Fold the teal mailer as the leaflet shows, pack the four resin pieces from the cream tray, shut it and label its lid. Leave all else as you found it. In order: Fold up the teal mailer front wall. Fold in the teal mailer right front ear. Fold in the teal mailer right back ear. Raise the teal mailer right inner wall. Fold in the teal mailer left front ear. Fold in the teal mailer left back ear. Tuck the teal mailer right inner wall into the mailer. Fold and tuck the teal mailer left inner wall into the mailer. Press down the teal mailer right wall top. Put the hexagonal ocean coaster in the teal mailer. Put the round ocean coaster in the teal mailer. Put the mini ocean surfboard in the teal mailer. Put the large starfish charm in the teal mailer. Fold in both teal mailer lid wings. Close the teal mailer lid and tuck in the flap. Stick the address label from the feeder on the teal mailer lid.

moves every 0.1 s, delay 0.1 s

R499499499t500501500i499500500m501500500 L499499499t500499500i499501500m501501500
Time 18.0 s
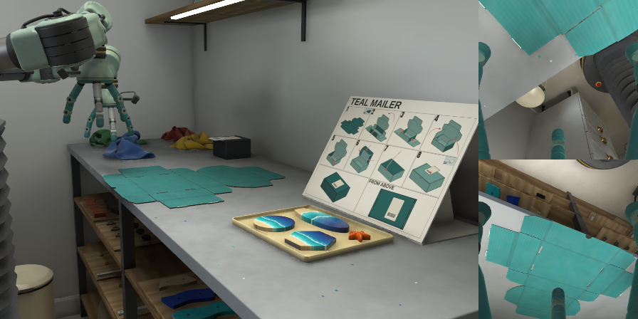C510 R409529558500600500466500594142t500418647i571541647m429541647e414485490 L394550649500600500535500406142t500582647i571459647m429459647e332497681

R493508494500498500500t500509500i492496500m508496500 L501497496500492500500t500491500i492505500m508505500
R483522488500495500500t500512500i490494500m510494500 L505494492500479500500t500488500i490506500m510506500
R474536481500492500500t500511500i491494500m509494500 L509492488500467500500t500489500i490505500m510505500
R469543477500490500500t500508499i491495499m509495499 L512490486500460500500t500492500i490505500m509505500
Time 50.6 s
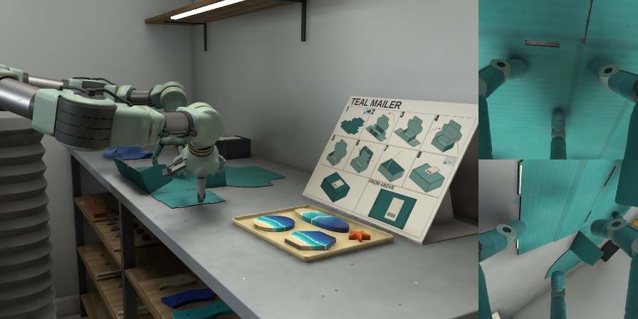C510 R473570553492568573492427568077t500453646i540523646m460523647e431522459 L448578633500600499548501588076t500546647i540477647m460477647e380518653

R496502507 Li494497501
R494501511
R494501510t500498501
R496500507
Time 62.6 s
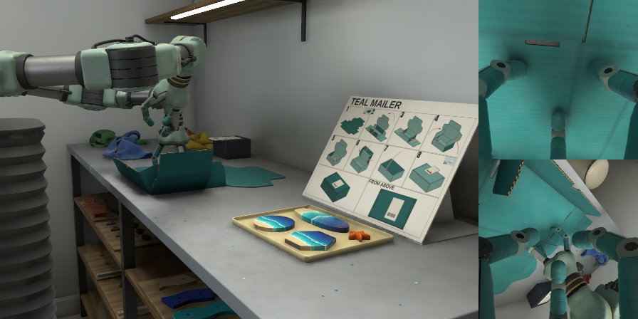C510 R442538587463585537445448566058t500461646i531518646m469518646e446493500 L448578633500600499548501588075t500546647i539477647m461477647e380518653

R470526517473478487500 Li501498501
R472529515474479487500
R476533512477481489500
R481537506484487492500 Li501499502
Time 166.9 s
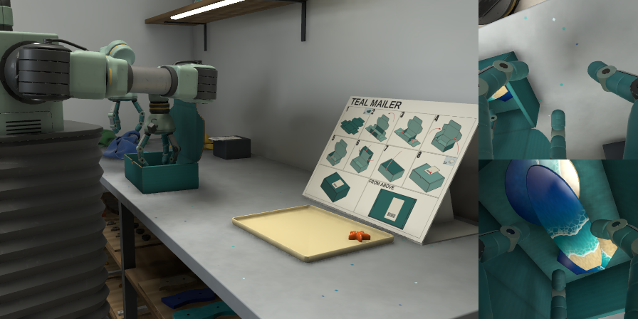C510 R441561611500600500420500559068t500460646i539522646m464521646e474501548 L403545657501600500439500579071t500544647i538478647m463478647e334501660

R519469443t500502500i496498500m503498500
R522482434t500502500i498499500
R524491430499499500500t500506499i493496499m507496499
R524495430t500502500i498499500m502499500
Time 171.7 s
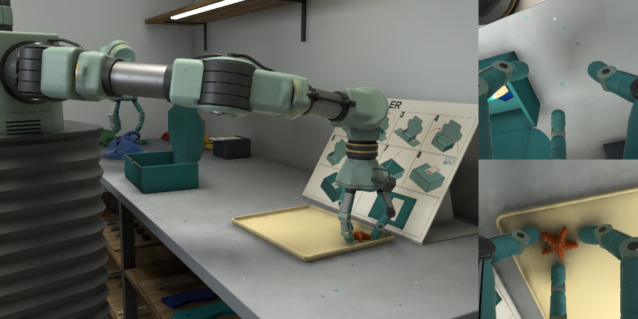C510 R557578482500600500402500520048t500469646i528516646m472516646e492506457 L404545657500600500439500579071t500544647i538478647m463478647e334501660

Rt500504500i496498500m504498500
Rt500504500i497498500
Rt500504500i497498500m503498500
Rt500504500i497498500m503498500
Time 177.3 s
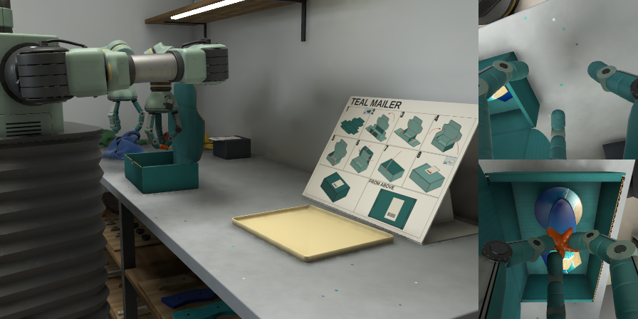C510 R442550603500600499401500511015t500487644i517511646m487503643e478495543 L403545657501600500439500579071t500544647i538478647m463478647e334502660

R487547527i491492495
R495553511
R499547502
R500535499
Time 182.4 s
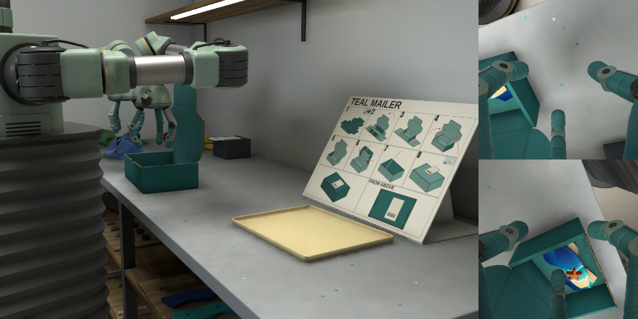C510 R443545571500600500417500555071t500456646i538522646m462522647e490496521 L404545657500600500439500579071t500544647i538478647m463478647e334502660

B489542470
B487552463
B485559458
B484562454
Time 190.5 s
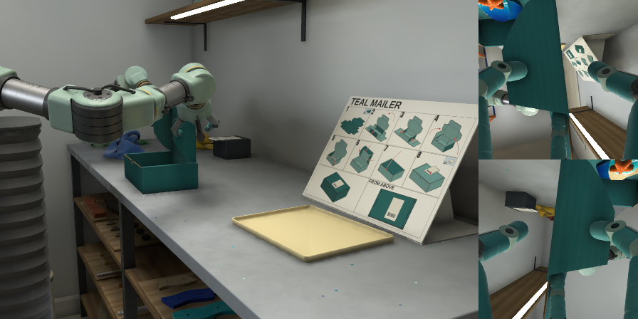C510 R466534592488548587406467505073t500456646i539524647m462521647e429520487 L441534648556547432561533572072t500544647i539477647m462479647e342530694

R494500503509500498500i500501500 L498500494496500492500i500498500
R491497504509490487500 L497497491504510484500i500499500
R489492506508481475500i501500500m500500499 L496492489513519477500
R488490507507475467500m500501499 L496490487519525473500
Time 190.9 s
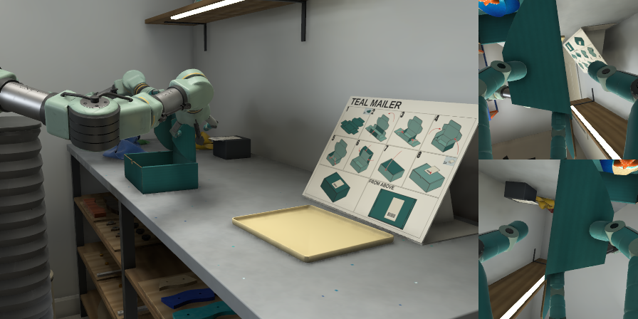C510 R464534593486541590403477496072t500456646i538524647m462520647e428524486 L441534646557541428569523568073t500544647i539476647m462479647e341534693

R487489506506473465500i500499500m500502500 L496489487521527472500
R487488506506473464500 L495489487522528471500i499500500
R486491504506477467500 L493491488520523473500
R484496500507485472500 L489496489516515475500i499501500e499504499
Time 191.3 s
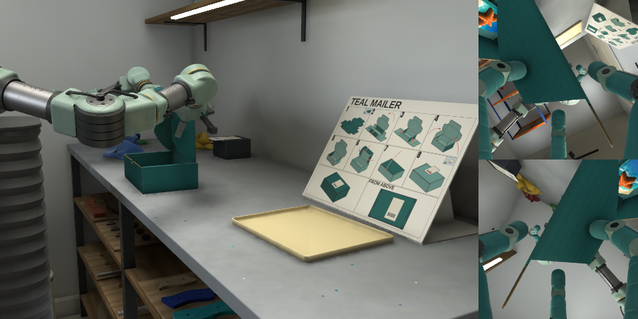C510 R460531595476542588407515467073t500456646i539523647m462522647e430522491 L440531642547542423588484545073t500544647i539476647m462479647e345530692

R482502495508492477500i499499500 L484502490511508478500e487515501
R481505493509497480500i499499500 L482505491508503480500e480521502
R480509491510499480500 L480508491508501480500i499501501e475524502
R478513491511499478500i499499500 L478513490509500478500e470526502
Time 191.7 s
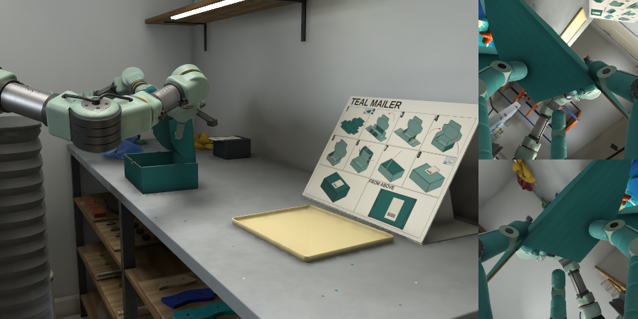C510 R456532593479541589415538463073t500456646i539523647m462522647e428524487 L435532640551540424585462536072t500544647i538477646m462479647e342533693

R476518490511500477500 L476518490510500476500t500499499i499502500
R476521490511500475500i499499500 L476522489510500475500t500499499i500502500
R477523491511500475500 L477524490510500475500
R479525492511500475500t500502501 L479525491510500475500
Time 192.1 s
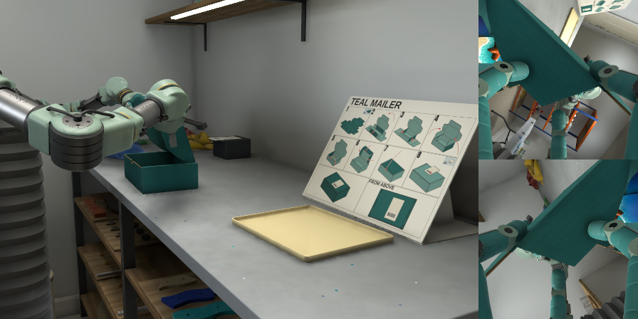C510 R448538590490533594431566469072t500455646i537522646m462522647e419533475 L428538636562533428570435530072t500546646i537478647m462479647e328544694

R481527493512500475500 L482527492511500474500t500497500
R483529494512500475500 L485528493511500474500
R488521484510499479500 L488524494509500479500i501500500
R494508466t500503499 L493516496505500487500
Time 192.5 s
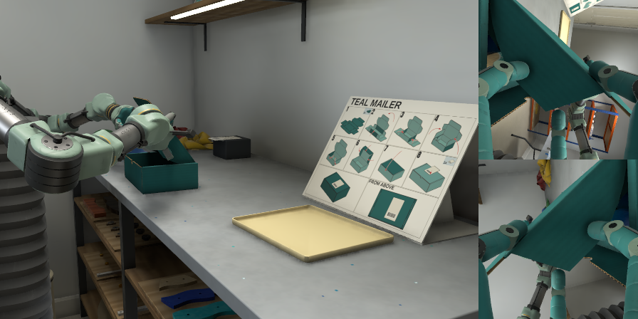C510 R443546588497524597449583478072t500455647i537522646m462522647e412540470 L423546634569524432551417521072t500545647i537479647m462479647e319551692

R501487458498502495500
R506467466489506502500i500499500
R509451480481511505500t500500499 L499499499500501499500t500497499
R513442491475514508500t500499500i501500500
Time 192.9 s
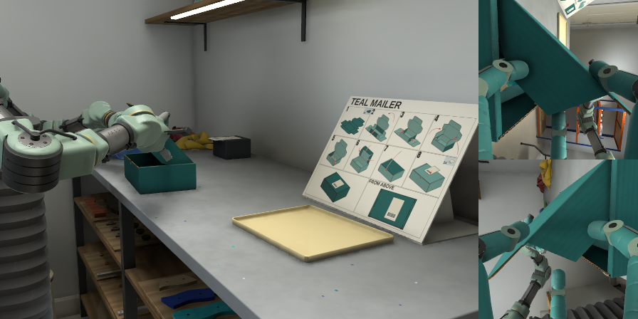C510 R444540576502530595453584474071t500458646i538521647m462522647e408533460 L422548634571521432544412519072t500545647i538479646m462479647e315555690

R515437496471517509500
R516433500469519509500 L499499500500500500500
R512435507468520509500t500499500 Lt500496500
R501444523468520509500
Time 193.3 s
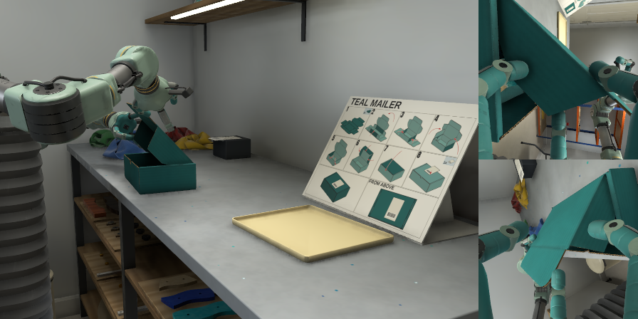C510 R450522576514560579439568459072t500457646i538522647m462522647e420512467 L422548634570521432544412518072t500545646i538478646m462479647e315555690

R490457540468519509500 Li500500501
R479471553468519509500
R474482560468519508500
R471489562468519508500
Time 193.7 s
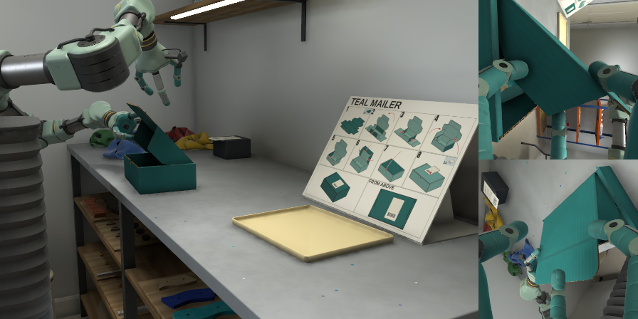C510 R446511589520584550424545454072t500456646i538522647m462522647e433489496 L422548634570521432544412518072t500544647i538478647m462479647e315555690

R470494562469518508500 Li500499500
R470501561471517508500
R470509559474515507500
R470518556483510505500
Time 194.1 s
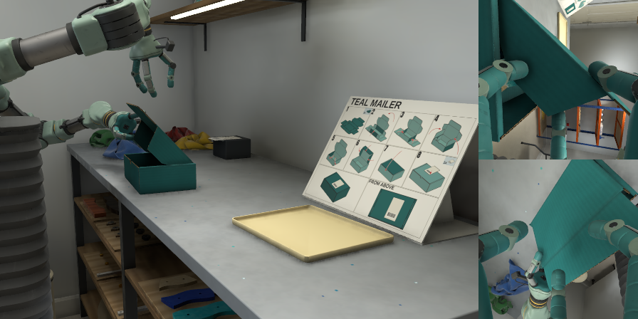C510 R438511606518596519413525458072t500456646i538522647m462522647e432474523 L422548634570521432544412518072t500544647i538478647m462479647e315555690

R471524548491505502500 Lt500496499i500500499
R473524529 L499499498
R477520510 L496498501i499500499
R485512499 L483493514
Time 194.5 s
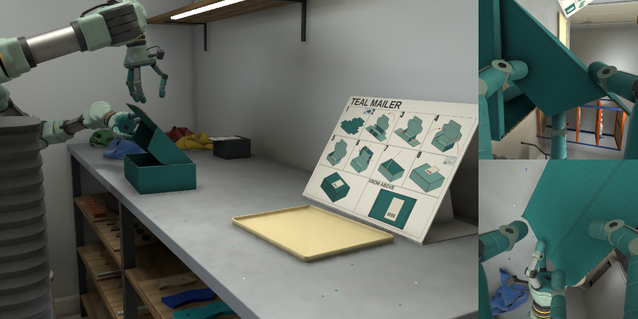C510 R428519621516598506410517461072t500456646i538522647m462522647e426473547 L422549634570521432544412518072t500544646i539478646m462479647e315555690

R492505496 L473490527500502499500t500502500i503497500m496497500
L482494531500509494500t500513500i513493500m488493499
L499501526500516489500t500526500i519489501m481489500e515508492
Ri499501500 L517507519500523485500t500528500i522488500m477487500e544513483
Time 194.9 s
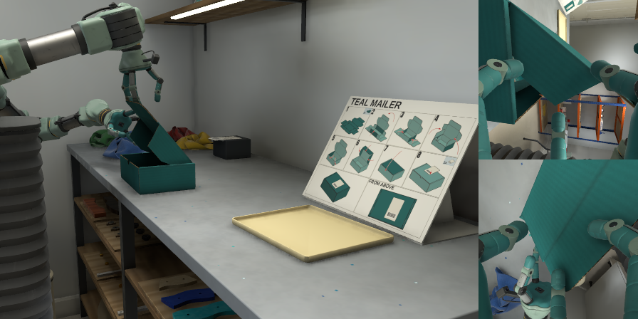C510 R426521620517598507410518461072t500456646i539521647m463522647e427474547 L416547643566519427542410515096t500555647i549471647m452473647e310553692

Rm499500499 L527509514500527482500t500525501i522488500m477486500
L528509513500528481500t500513500
L526508511500526482500t500508500
L522507511500523484500t500504499
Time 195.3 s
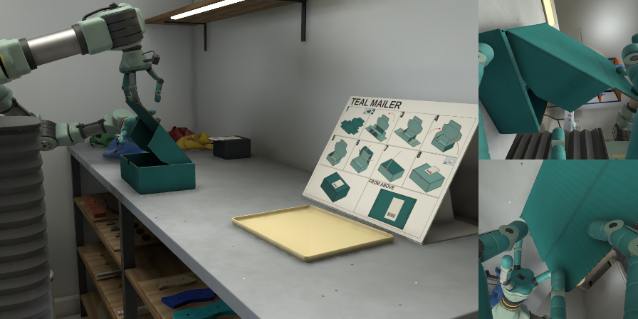C510 R427521620516598507410517461072t500456646i538522647m462522646e427474547 L425551647544507411527404505142t500579647i571459647m429459647e329554687

Ri500501500 L519506510501520486500
L513503507501514490500t500501500
L507500503
Lt500499500
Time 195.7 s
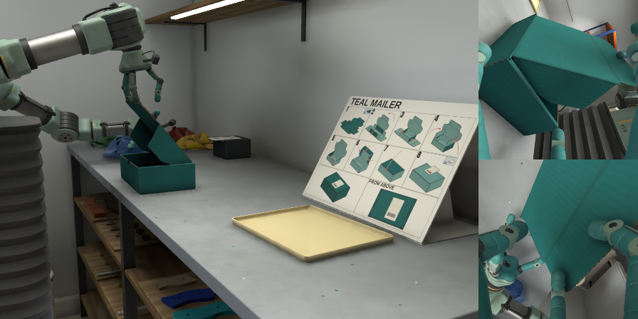C510 R427521620516598507410518461072t500456646i538522647m462522646e427474547 L429553650529503404515401502142t500583647i571459647m429459647e344547684

hold
Ri501501500
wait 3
Ri501502500
hold
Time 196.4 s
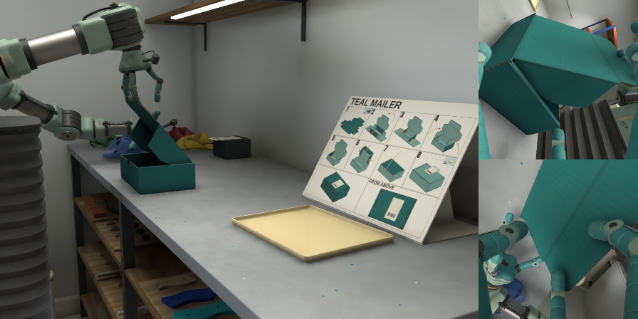C510 R426521620516598507410518461072t500456646i538522646m462522646e427474547 L430553650528503404515401501142t500582647i571459647m429459647e347545683

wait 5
R499500498i501502501 L499498497
R499500497
hold
hold
Ri502503500
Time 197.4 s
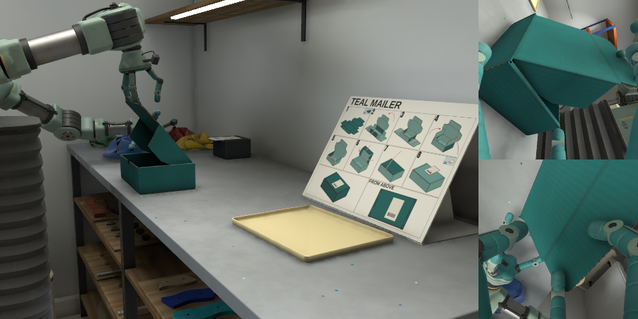C510 R426521620516598507410518461072t500456646i537522647m462522646e427474547 L430553650528503404515401501142t500582647i571459647m429459647e347545683

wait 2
L500498491
L501498484
L502499478
L503499476
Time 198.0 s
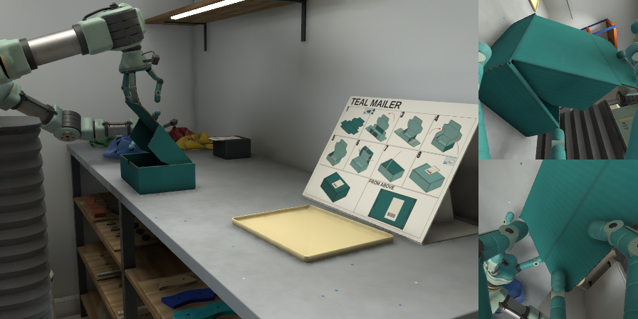C510 R426521620516598507410518461072t500456646i538522647m462522646e427474547 L430553649528503404515401501142t500582647i571459647m429459647e346546683

L503499476500499500500
L503499476
Ri503502500 L503499477
R498500498 L502499478500499500500
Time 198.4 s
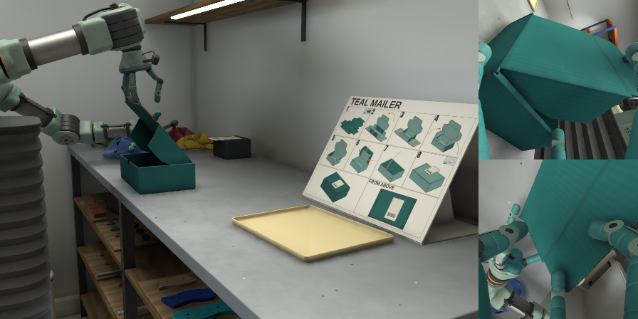C510 R426521620516598507410518461072t500456646i538522647m462522646e427474547 L431553641528503404515401501142t500582647i571459647m429459647e346549681

R491505495500499500500 L501499483
R483510492 L500498490
R479515490500498500500e505516498
R479516490
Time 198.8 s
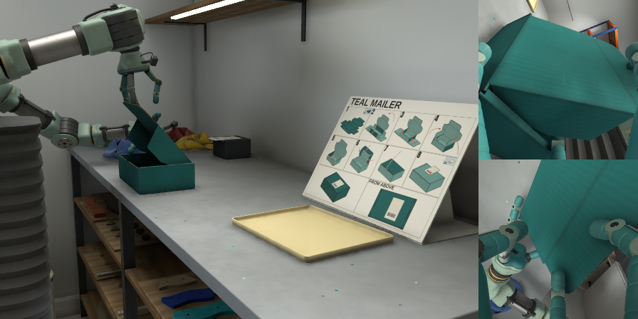C510 R425523619516598507410517460073t500456646i539522646m462522646e428475547 L432553636529503404515401501142t500582647i571459647m429459647e345552679

R482517491i500502500
R484518492
R487521493 Lm501502500
R489524494i499503501m500501501 Lm501504501
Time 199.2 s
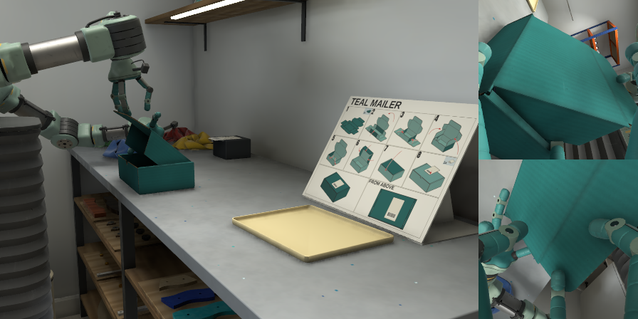C510 R419528616516598507411518459073t500456646i540521646m462521646e429479546 L432553636529503404515401501142t500582647i571459647m428456646e345552679

R494526496 Lm502506501
R498527498i498504501
R502528500502500497500m500502501 Lm503508503
R505526501504500493500 Lm503508503
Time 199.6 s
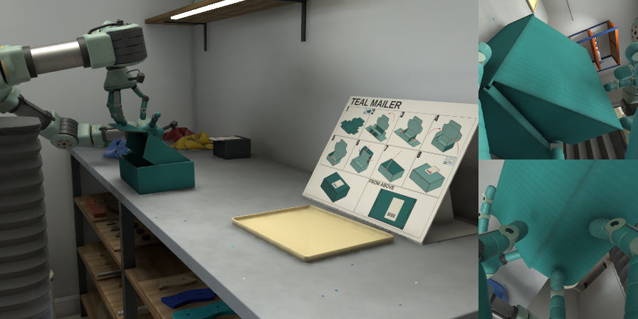C510 R416535615516598507411517459073t500456646i540522647m462521646e430484546 L432553636529503404514401501142t500582647i571459647m427455645e345552679

R507524502505500490500i498502501m500503501 Lm504509503
R511521503504501490500 Lm505511504
R514518504502501496500i499499500m499504501 Li499500500m506511504
R517515506499501501500i500497499 Li498500501m505511504
